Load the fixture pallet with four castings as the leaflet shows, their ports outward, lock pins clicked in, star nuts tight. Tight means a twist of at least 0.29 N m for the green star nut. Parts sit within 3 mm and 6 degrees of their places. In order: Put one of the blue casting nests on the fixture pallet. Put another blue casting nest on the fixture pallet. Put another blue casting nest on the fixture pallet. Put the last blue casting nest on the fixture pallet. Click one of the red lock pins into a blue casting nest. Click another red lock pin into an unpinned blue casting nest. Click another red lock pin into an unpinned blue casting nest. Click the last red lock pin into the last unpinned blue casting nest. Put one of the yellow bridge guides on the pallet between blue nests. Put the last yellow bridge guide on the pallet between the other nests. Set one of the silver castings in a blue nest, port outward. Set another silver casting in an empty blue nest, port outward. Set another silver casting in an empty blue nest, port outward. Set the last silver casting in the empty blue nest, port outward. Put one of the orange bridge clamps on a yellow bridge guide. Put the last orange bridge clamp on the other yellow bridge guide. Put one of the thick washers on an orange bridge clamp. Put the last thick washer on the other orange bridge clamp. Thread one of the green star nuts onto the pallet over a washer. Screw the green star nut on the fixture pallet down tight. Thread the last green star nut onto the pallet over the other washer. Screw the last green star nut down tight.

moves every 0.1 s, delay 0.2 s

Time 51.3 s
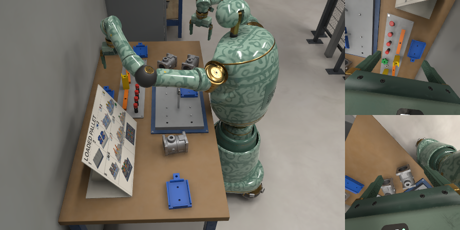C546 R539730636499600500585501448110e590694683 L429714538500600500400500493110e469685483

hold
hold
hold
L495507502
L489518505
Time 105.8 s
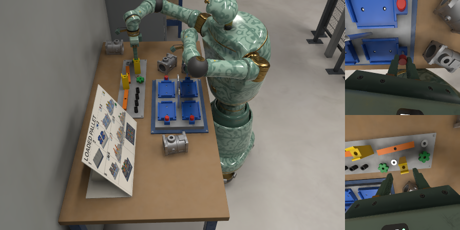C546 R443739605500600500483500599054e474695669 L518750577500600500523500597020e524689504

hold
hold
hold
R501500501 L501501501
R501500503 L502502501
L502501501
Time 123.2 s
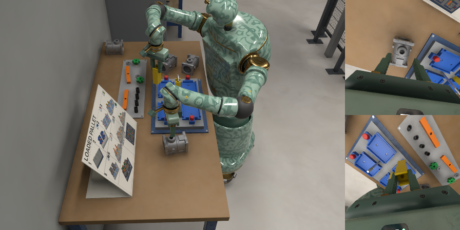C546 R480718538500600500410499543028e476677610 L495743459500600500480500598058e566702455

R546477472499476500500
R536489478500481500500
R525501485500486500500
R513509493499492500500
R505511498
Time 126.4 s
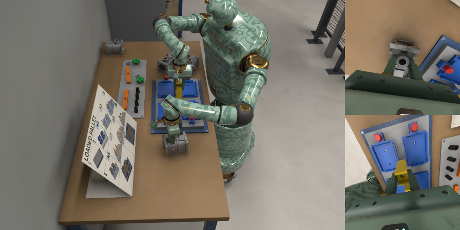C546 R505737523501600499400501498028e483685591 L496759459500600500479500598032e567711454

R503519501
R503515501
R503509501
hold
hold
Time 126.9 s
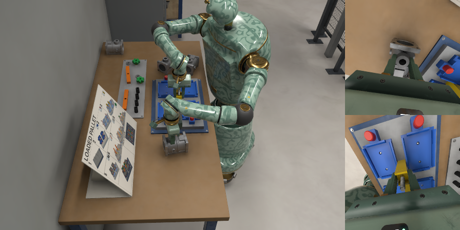C546 R504749522501600499400501498028e480694591 L495759459500600500479500598032e567711454

R503502501500500499516
R503501501
hold
R500497500
R500489501
R500479500 L501499500
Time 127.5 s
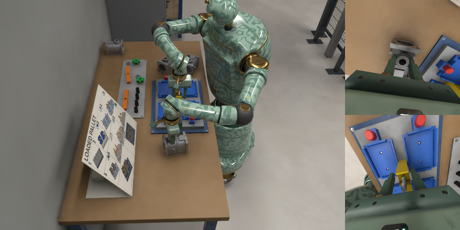C546 R505749523502600499400501498044e480694591 L495759459500600500479500598032e567711454

R500465500 L501491501
R499454500 L502479502500498500500
R497455505501502501500 L505462510500493500500
R493464513501504501500e501480510 L509454520500486500500
R482480527500508500500 L515457533500476500500
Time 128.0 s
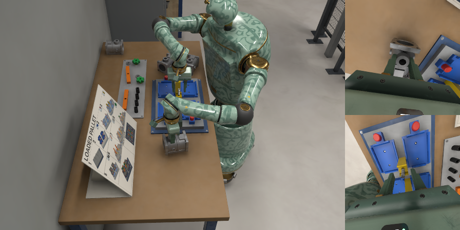C546 R505735522502600499400502498044e482685592 L496756459500600500478500597032e567709454

R472495541500513500514 L520466543500468500500
R467503549500516500500 L523475550500463499500
R465505552501517500500 L525480552500462499500
R465506552501517500500 L526483552501462499500
R465506553501517500500 L526484552501461500500
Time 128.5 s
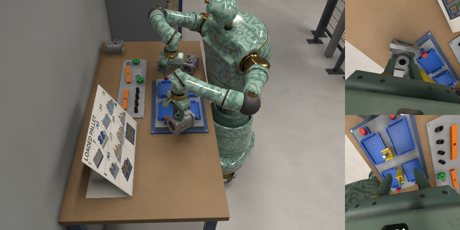C546 R493726539501600499401501517058e475681608 L504737477500600500435500576032e572694454

R464507553501517500500 L525486551500462499500
R464506553501517500500 L524492548500464499500e498469513
R464506553501517500500 L519508538501472499500e496482509
R464506553501517500500 L513521526501481499500e493496504
R464506552501517500500 L507522513501490499500
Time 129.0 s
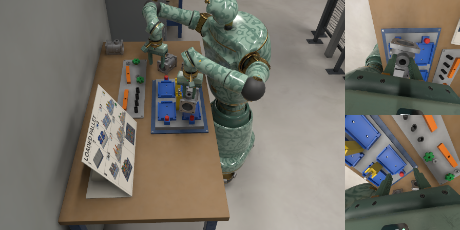C546 R474730567501600499412501547058e469685638 L517731504500600499401500515032e573678458

R464507552501517501500 L503515504
R464506553501517501500 L501508501
R464505554502517500500 L501504501
R463506553502517500500 L501501501
R463507552501517501500
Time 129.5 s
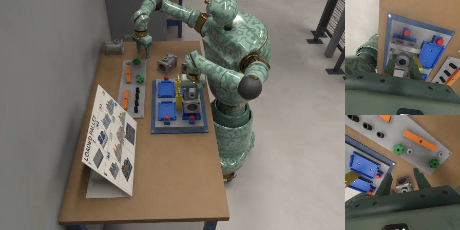C546 R454733595501600499431502572058e473690664 L521741511501600500400501497032e570679459

R463506553501517501500 L500498500
R464506554501517501500
R464506553501517501500
R464506553501517501500
R463506553502517501500
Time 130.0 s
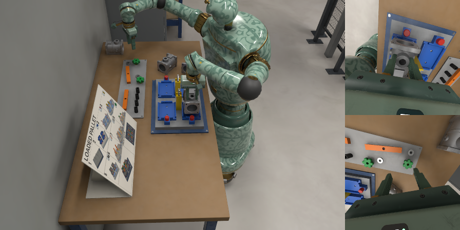C546 R433737626501600499460501592058e480694680 L521742511501600500400501497032e570680459

R463506554502517501500
R465506552501517501500
R468505548501516501500
R476503536502512501500
R485502522502507502500
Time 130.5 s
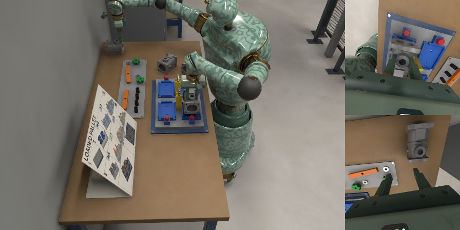C546 R415740651501600499488501599058e480696680 L520742511501600500400501497032e570680459

R492501512
R497500506501501501500
L501498501
hold
R500499501500500500500
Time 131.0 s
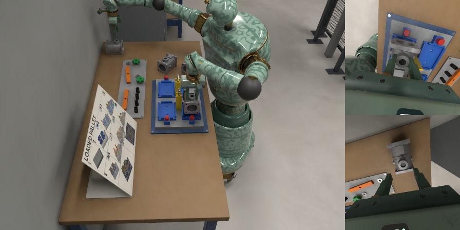C546 R408741663500600500500500600058e478696676 L520742511501600500400501497032e570680459

R500499501
hold
R501501500 L501498500
R500508500 L501501500
R499517501 L501505499501500501500
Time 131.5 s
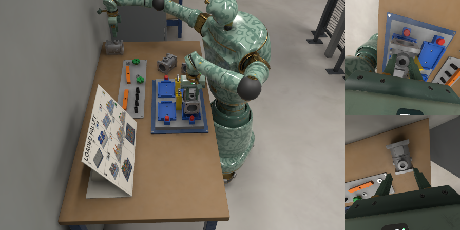C546 R407741663500600500501500600058e477696676 L521742511501600500400501497032e570680459

R499527501500499500500 L501506499
R499531501499498501500 L501506500
R499527501 L501508501
R500519500 L501509501
R501510500500500500500 L501505500
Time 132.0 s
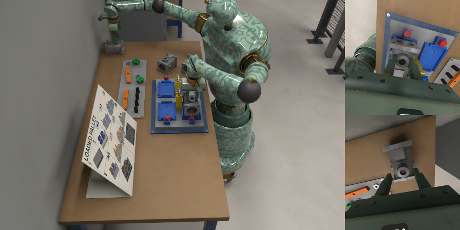C546 R406754663500600500499500600058e477701677 L521746511500600501400500497032e570682458

R501503500
hold
hold
R501500500500500500460 L501500500499500500516
R501500500500500500460
R501499501500500500460
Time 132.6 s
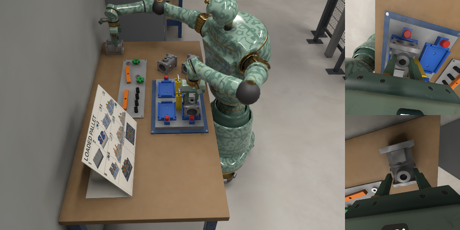C546 R406758663500600500499500600058e477703677 L521749511500600501400500497032e569684458

R500501501500500500490
R500501500500500500490
R500501500501500500490
L500498500
L500491500
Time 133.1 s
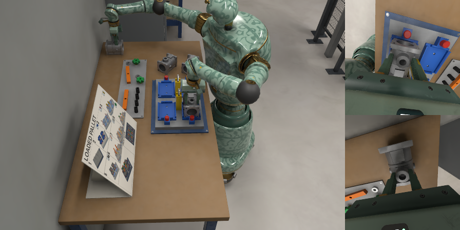C546 R406757663500600499499501600032e477703677 L521749511500600500400500497048e569684458

R500499500 L501481500
R501490500 L504467498
R505479497500498500500 L507457494500500500510
R518470484499493501500 L510463493
R532466472500488501500 L510476494
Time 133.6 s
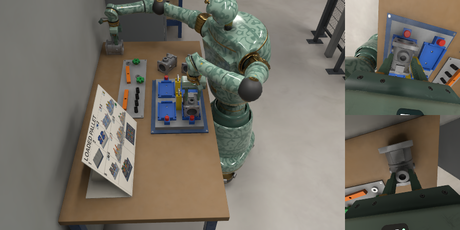C546 R406757663501600501499499600032e477703677 L521741510500600500400500497048e572680458

R541469463500484500500 L506489496
R546474458499481499500
R548477456499481499500
R549476456499481500500 L501499500
R549475457499481500500
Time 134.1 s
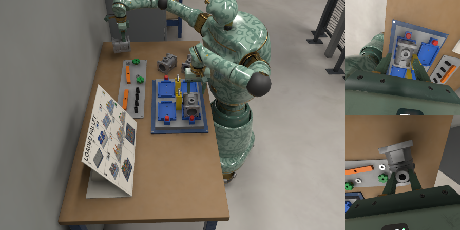C546 R423742648500600501475499597032e484698685 L524730508500600500400500497058e578675458

R550475457499480500500
R549476456499480500500e496486491
R549476456499481499500e493484487
R549476456500481499500e489484481
R550476456500480500500e488481476
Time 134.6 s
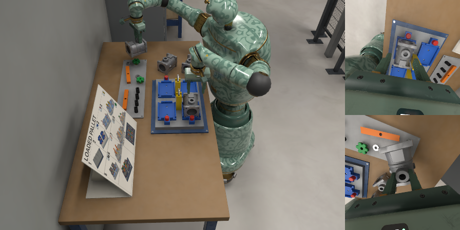C546 R452730623500600500440500580032e484692683 L524730508500600500400500497058e578675459

R550476456499480500500
R550476457499481500500
R549476457499481500500
R549476457500481500500
R550476456500480500500
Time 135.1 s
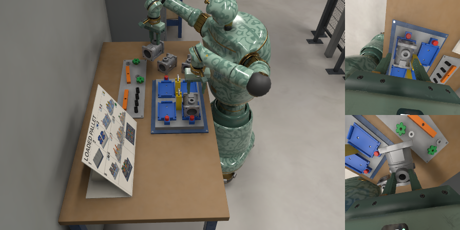C546 R475719601500600500417500556032e478684671 L524730508500600500400500497058e578675459

R550477456499480500500
R550483457499481499500
R549490458499481499500
R544503462499483500500
R537516469499486500500
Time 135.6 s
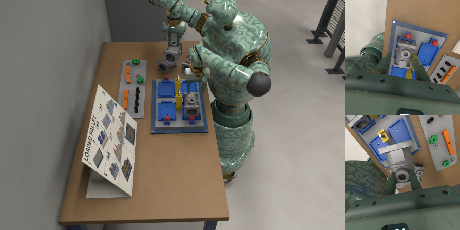C546 R504708576500600501402500519032e475671635 L524730508500600500400500497058e578675459

R528531478499489499500
R519544485499493499500
R510552493500496499500
R505552498
R503538500
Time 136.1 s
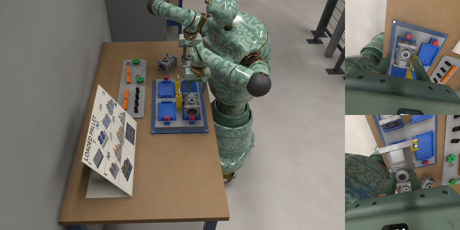C546 R519725563500600500400500499032e473680617 L524730508500600500400500497058e578675459

R502520501
R501509500499500500500
R501505500
hold
R501499500
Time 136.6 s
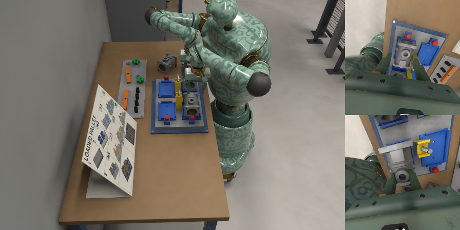C546 R519740562500600501400500498032e471688615 L524730508500600500400500497058e578675459

hold
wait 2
R499501501499500500500
R498505502498500500500
R499506502
R501506501
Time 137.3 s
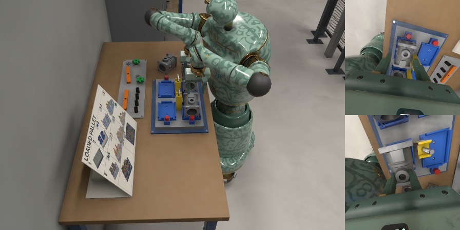C546 R519742562500600500400500498032e470689616 L524730508500600500400500497058e578675459

R501508500
R501509501
R501505501
hold
hold
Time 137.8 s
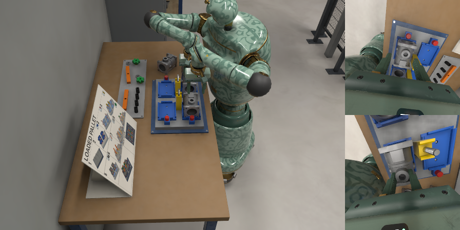C546 R519747563500600499400500498032e469692615 L524730508500600500400500497058e578675459

R501500500500500500516
R500500500
hold
hold
hold
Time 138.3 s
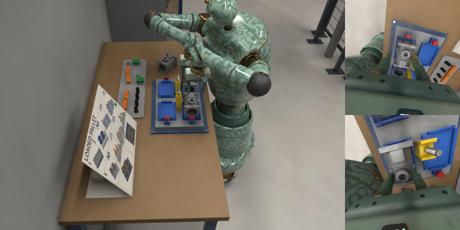C546 R519748563500600500400500498048e469692615 L524730508500600500400500497058e578675459

hold
R501494500
R501484500
R495474502
R484466506500502500500
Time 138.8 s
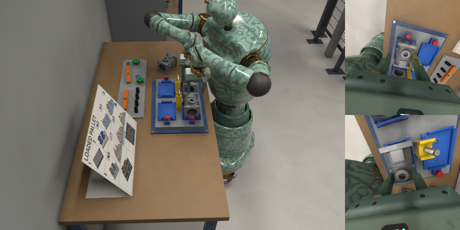C546 R519744563500600499400500498048e470690616 L524730508500600500400500497058e578675459

R468469512500504500500 L500500506
R452481517500505500500 L499502516
R442490521500506500510 L497505532
R439494523501507500500 L495507549500499500500
R439496523501507501500 L495509560
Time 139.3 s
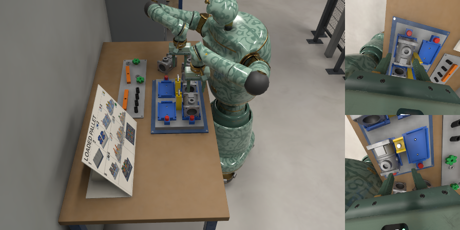C546 R503732568500600499400501504048e469684630 L524730512500600500400500497058e576674460

R440496523501507501500 L496510564e454482540
R449496519501506501500 L496510565
R464498514501504501500 L495510565
R479499508500503501500 L495510565
R491500503 L495510565
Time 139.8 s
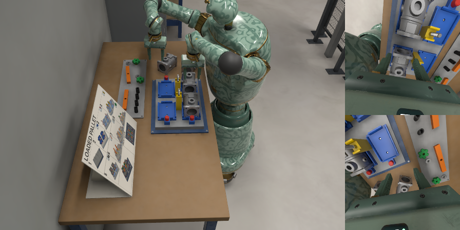C546 R473730580501600499401501516058e471684650 L521736545500600499400500496058e553665478

R498500501500500501500 L496510565
R501500500 L496509564
L496508555
L497506539
L498503522
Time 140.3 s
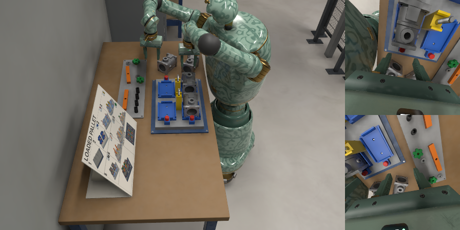C546 R469730581500600499401501517058e471684653 L518742582500600499400500497058e533664515

L499500509
L500499502501500500500
hold
hold
B500500496
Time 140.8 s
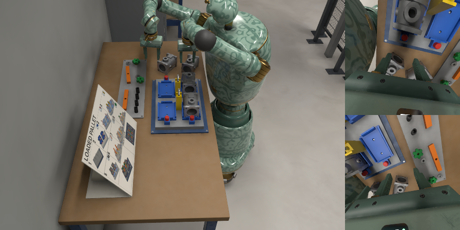C546 R469730581500600499401500517058e471684653 L518742588500600500400500497058e531666520

L501500500 B500502485
B501505470
B502507455
B502509443
B502510435
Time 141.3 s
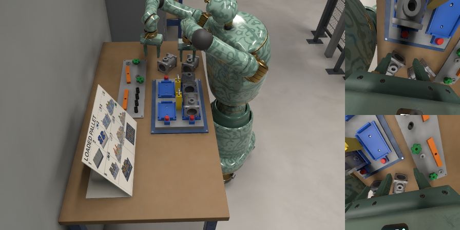C546 R469730588500600499403500523058e474684657 L518743591500600500400500503058e528666522

B503510431
R501499500 B503510432
B502510436
B502509445
L501499500 B502506457
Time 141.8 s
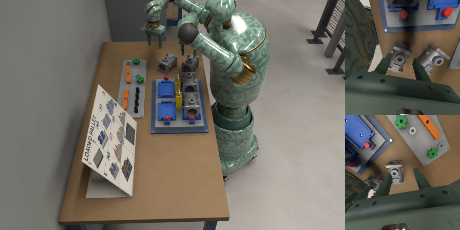C546 R472730613500600499412501547058e494684679 L520743604500600500404500527058e514666534

B501504472
B500502488
hold
hold
hold
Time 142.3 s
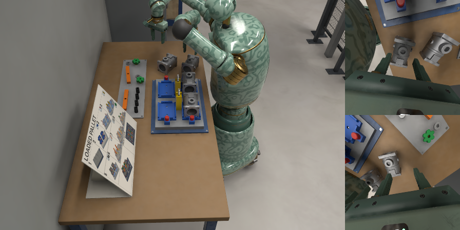C546 R476730624500600499417501556058e507684689 L523742610500600500408500538058e507666543

hold
hold
L500508500
L500519501500501500500
L500528501500502500500
L500531501500502500500
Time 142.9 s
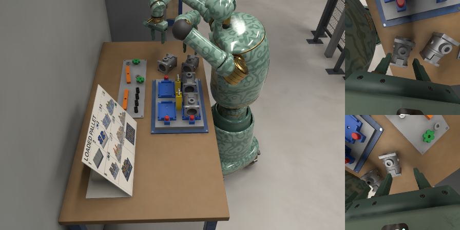C546 R476730624500600499417500556058e507684689 L523745610500600500408500538058e506668544

L500527500
L500519500
L501510500
L501504500500500500460
L500501500500500500460
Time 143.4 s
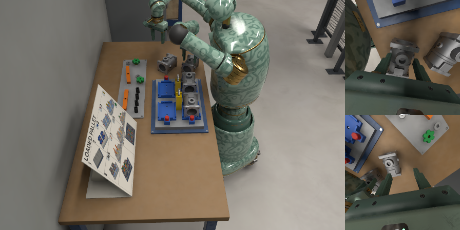C546 R476730624500600499417500556058e507684689 L523758611500600500408500540058e504674547

L500500500500500500460
L500501499500500500468
L500501500
hold
hold
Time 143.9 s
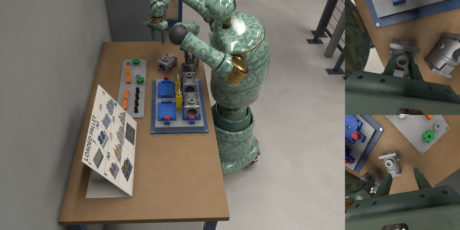C546 R476730624500600499417500556058e507684689 L523759611500600500408500540032e504675547

hold
L500499500
L500490500
L499478499
L496460495501499501500
L491448488501498501500
L483447479500497500500
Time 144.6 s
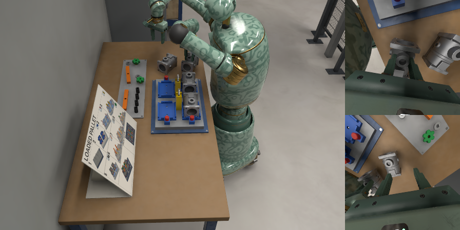C546 R476730624500600499417501556058e507684689 L522753610500600499408501540032e504673546

L476455471500496500500
L470464461501494500500
R501500499 L468471453501493500500
R505504495 L468478448500493500500e506495445
R510510490 L469484444500493500500e509498446
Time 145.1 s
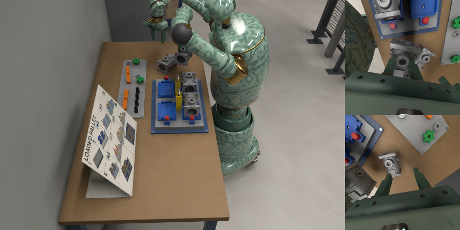C546 R476730624500600499417501556058e507684689 L508729592500600500405500531032e507661520

R518518483 L472487442500492500500
R523523478 L475488439500492500500
R519519481 L479489437500492501500
R512512488 L483489436500492501500
R507506494 L488489436500492500500
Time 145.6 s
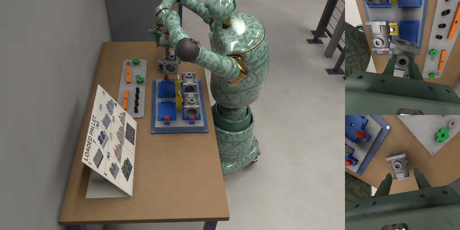C546 R483738616500600500417500556058e504687686 L494723563500600500402500519032e512662497

R504502498 L492491435500492500500
R502500499 L495496436500492500500
L498502439500493500500
L501513446500494500500
L503524454500495500500
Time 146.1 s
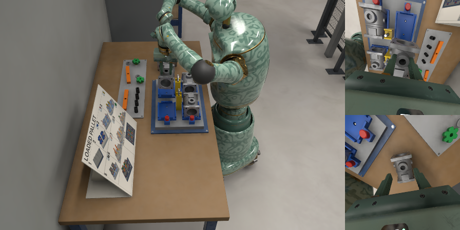C546 R486741614500600500417500556058e502689684 L489720529500600500400500505032e526669470

L503536467500496500500
R501500501501500500500 L503541480500497500500e510526484
L502532491e505517491
L501518497e501510496
L501508500e499505499
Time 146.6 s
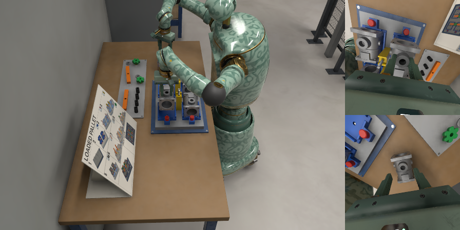C546 R486741614500600500417500556058e502689684 L490739510500600500400500497032e537686455

L501504500e501501499
hold
R500499500 L501499501
L501498501
hold
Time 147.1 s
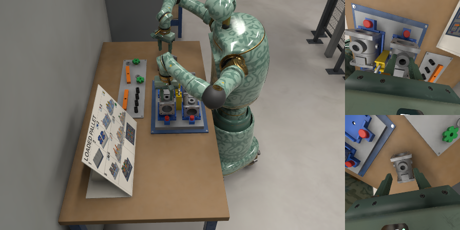C546 R486741614500600500417500556058e502690684 L490742510500600500400500497032e536687454

hold
R501508501500501500500 L501502501
R502518501 L501505502501500500500
R502527502499501500500 L501506502
R502531502499502500500 L500506501
R502527502 L501508501
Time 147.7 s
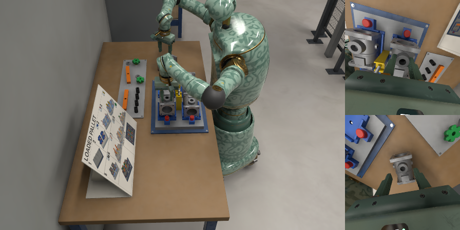C546 R486746614500600500418500557058e501694684 L490745510500600500400500497032e536689454

R502518500 L501509500
R501510500 L501505500
R501504500
hold
hold
